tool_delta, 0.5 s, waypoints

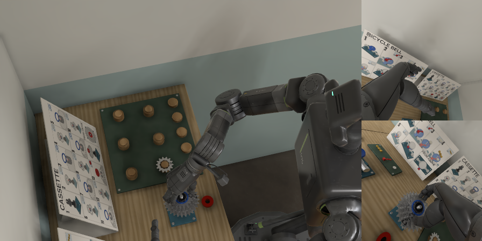R 26 1566 678, 0 100 0, -83 0 -55, 53, tips 15 13 125, 24 80 126, 6 81 125, -10 41 66, -21 39 59. L -93 1288 443, -35 34 87, 79 -39 47, 96, tips 15 12 123, 21 -106 124, 4 -106 125, -13 -107 122, -28 -104 102. Base. Camera 1703, 1 85 52, 100 -1 0

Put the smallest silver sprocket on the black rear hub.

R457489472500500502517t500492500i500508500m500508500r500500500l500500500 L500500500500500500500 B500500500
